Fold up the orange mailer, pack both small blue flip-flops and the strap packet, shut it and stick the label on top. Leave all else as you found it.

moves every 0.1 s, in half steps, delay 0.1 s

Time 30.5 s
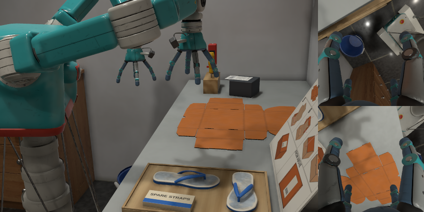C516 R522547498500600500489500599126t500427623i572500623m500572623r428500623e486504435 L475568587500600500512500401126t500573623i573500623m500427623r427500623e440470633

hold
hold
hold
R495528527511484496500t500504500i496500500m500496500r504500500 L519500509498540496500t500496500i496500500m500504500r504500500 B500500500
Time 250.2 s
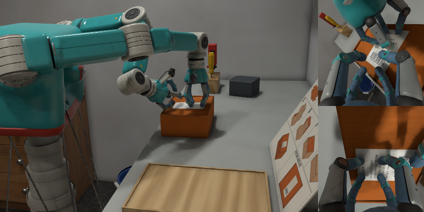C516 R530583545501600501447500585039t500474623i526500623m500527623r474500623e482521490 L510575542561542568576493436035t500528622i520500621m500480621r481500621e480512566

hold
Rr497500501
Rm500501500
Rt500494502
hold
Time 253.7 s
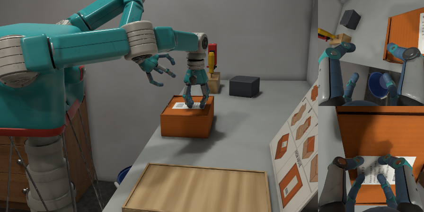C516 R529583542501600502447499585040t500473623i527500623m500527623r473500623e485519484 L506561581570560539548500412080t500547623i546500623m500454623r454500623e471484617

R497484500 L544484596499508504500
R490468502 L546484593497508503500
R468472506 L546484593499508502500
R445488511 L538484581499506502500
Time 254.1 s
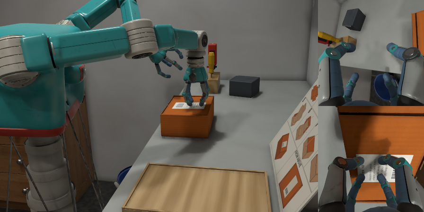C516 R528580542501600502447499585040t500473623i527500623m500527623r473500623e485517483 L515559602570563532542500409080t500547623i546500623m500454623r454500623e455485642

R441496513 L522490545
R448502511
R469512505
R492520501
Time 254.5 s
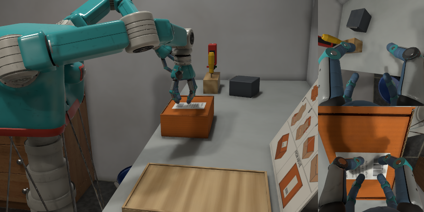C516 R516579545501600502447499585040t500473623i527500623m500527623r473500623e486513479 L520557614571564530539500408080t500547623i546500623m500454623r454500623e447487650

R499524502
R500520500
R498508499
R498502499
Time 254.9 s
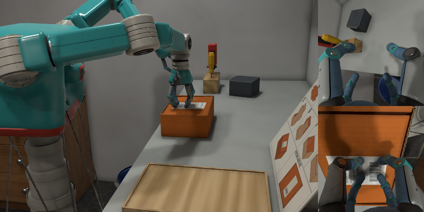C516 R516583545501600502447499585040t500474623i527500623m500527623r474500623e486515479 L520557613571564530539500408080t500547623i546500623m500454623r454500623e447487650

R498482499t500499501
R499466504
R501470520
R503492530
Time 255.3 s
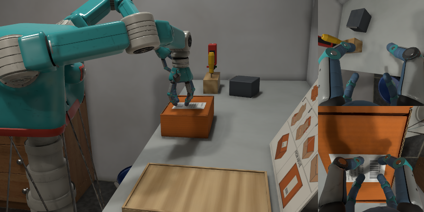C516 R516579545501600502447499585040t500473623i527500623m500527623r473500623e486513479 L520557613571564530539500408080t500547623i546500623m500454623r454500623e448487650

R504510520
R500520506
R498522499
R498520499
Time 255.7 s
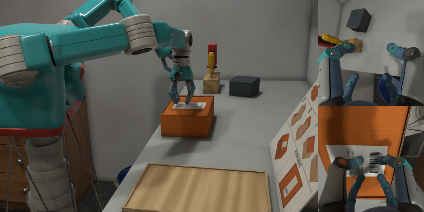C516 R516580549500600502447499585041t500473624i527500623m500527623r473500623e484516484 L520557613571564530539500408080t500547623i546500623m500454623r454500623e448487650

hold
R499502502
R499486502
R499466502
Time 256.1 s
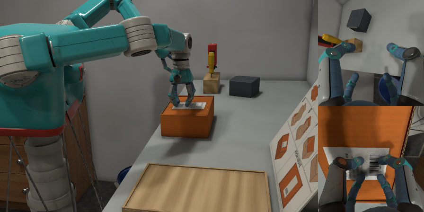C516 R517583549501600502447499585040t500473623i527500623m500527623r473500623e484516484 L520557613571564530539500408080t500547623i546500623m500454623r454500623e448487650

R497454500
R496458499
R498474499
hold
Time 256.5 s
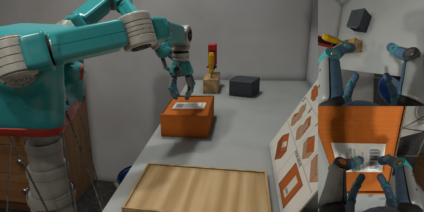C516 R516575549501600502447499585041t500473624i527500623m500527623r473500623e484512484 L520557613571564530539500408080t500547623i546500623m500454623r454500623e448487650

hold
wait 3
R497500500 L497496500
hold
R497498500
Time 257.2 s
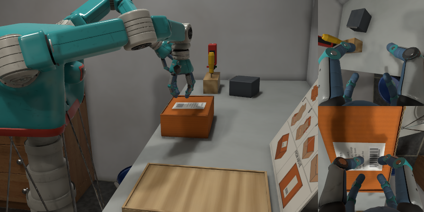C516 R516575549500600502447499585041t500473624i527500623m500527623r473500623e484512484 L520557613571564530539500408080t500547623i546500623m500454623r454500623e447487650

L498496499
hold
R495490493500500497500t500495500i506500500m500505500r494500500
R485472468502500494500t500486500i514500500m500514500r486500500
R476456445506502490500t500481500i519500500m500519500r481500500
R468452433506502487500
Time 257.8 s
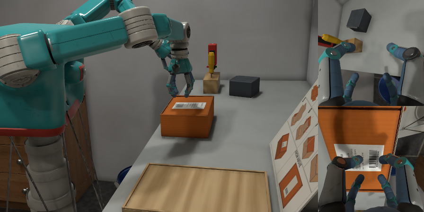C516 R515572547503600502447499584050t500468624i531500623m500531623r469500623e485509479 L520557613571564530539500408080t500547623i546500623m500454623r454500623e447487650

R464456432506500487500
R461464426506500487500
R456470419506502487500
R452474415505502486500
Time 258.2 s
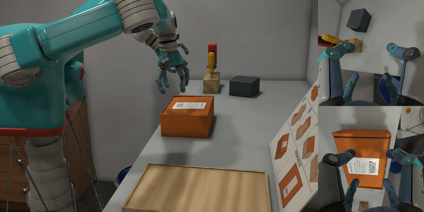C516 R508563531514599508447500585079t500453624i546500623m500546623r454500623e485497457 L520557613571564530539500408080t500547623i546500623m500454623r454500623e447487650

R450476414503502487500
R450478414503502487500
R450478414505502486500
R450478414506502487500
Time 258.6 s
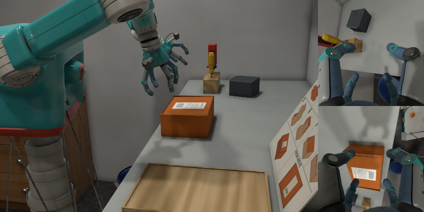C516 R499558513525596512449503586079t500453624i546500623m500546623r454500623e479489436 L520557613571564530539500408080t500547623i546500623m500454623r454500623e447487650

R452476415506502487500
R452476415505502486500e434486408
R457480425503502487500e435490422
R473488458
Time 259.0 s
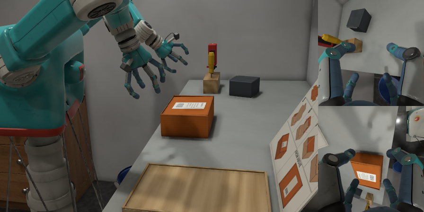C516 R489553494536592516451505587079t500453624i546500623m500546623r454500623e467486415 L520557613571564530539500408080t500547623i546500623m500454623r454500623e447487650

hold
hold
hold
hold
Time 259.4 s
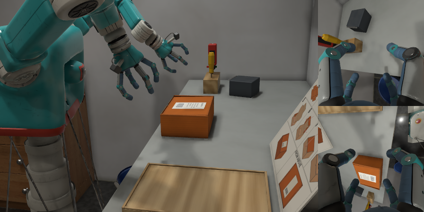C516 R486552488539591516451505587079t500453624i546500623m500546623r454500623e462486409 L520557613571564530539500408080t500547623i546500623m500454623r454500623e447486650

hold
hold
hold
hold
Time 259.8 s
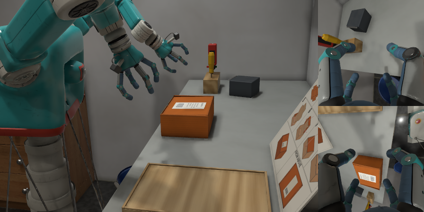C516 R486552488539591516451505587079t500453624i546500623m500546623r454500623e462486409 L520557613571564530539500408080t500547623i546500623m500454623r454500623e447486650

hold
hold
hold
hold
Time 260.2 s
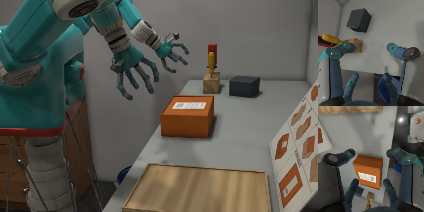C516 R486552488539591516451505587079t500453624i546500623m500546623r454500623e462486409 L520557613571564530539500408080t500547623i546500623m500454623r454500623e447486650

done
